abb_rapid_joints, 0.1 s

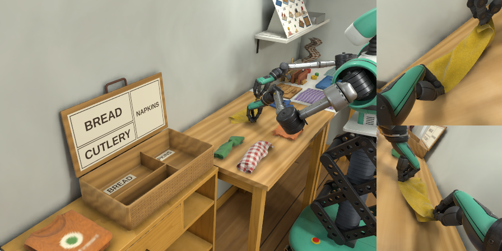R joints 65 45 -71 75 111 -36 -51, 618 -138 876, 19 26 -95, 53 78 32, 0, tips 16 44 124, 24 49 125, 4 50 127, -13 47 122, -28 49 109. L joints 53 26 -67 94 17 -76 67, 546 47 819, 3 0 -100, -100 -8 -3, 0, tips 15 -40 125, 17 -49 125, 4 -48 126, -13 -47 122, -28 -49 109. Torso joints 271. Base. Camera -218 1688 1712, 53 -71 -46, -80 -59 0
T_ROB_R: MoveAbsJ [65.4,44.5,-71.1,74.5,110.8,-36.0,-51.4], vmax, fine, tool0;
T_ROB_R: g_MoveTo 0.0;
T_ROB_R: Set_thumb [16.2,43.6,124.1];
T_ROB_R: Set_index [24.0,49.2,125.3];
T_ROB_R: Set_middle [3.6,50.2,127.1];
T_ROB_R: Set_ring [-12.7,47.3,121.7];
T_ROB_R: Set_little [-27.9,48.8,109.5];
T_ROB_L: MoveAbsJ [52.8,25.6,-67.4,93.6,17.2,-76.4,67.3], vmax, fine, tool0;
T_ROB_L: g_MoveTo 0.0;
T_ROB_L: Set_thumb [14.6,-40.2,125.2];
T_ROB_L: Set_index [17.3,-48.8,124.9];
T_ROB_L: Set_middle [3.9,-47.7,125.6];
T_ROB_L: Set_ring [-12.6,-46.8,121.8];
T_ROB_L: Set_little [-27.6,-49.1,108.7];
Set_torso [271.4];
Set_base [0.0,0.0,0.0];

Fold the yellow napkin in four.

T_ROB_R: MoveAbsJ [65.4,44.6,-71.1,74.6,110.8,-35.9,-51.3], vmax, fine, tool0;
T_ROB_R: Set_thumb [17.9,63.7,114.5];
T_ROB_R: Set_index [20.1,37.6,120.1];
T_ROB_R: Set_middle [4.6,41.5,122.5];
T_ROB_R: Set_ring [-12.7,47.6,121.7];
T_ROB_L: MoveAbsJ [54.2,26.9,-65.9,95.7,20.6,-77.1,63.8], vmax, fine, tool0;
T_ROB_L: Set_thumb [17.6,-65.6,114.2];
T_ROB_L: Set_index [19.1,-35.8,119.5];
T_ROB_L: Set_middle [5.0,-41.0,121.7];
T_ROB_L: Set_ring [-12.6,-47.5,121.8];
T_ROB_L: Set_little [-27.5,-49.0,108.7];
Set_base [0.0,0.1,0.0];
